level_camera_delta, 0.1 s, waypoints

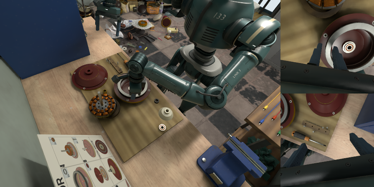R -144 476 737, -12 94 -33, -94 0 35, 110. L 9 586 401, -5 100 1, -6 -1 100, 27. Base. Camera 667, 6 82 57, 100 -8 0

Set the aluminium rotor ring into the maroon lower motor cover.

R500500499 L499501492501500501500 B500500500
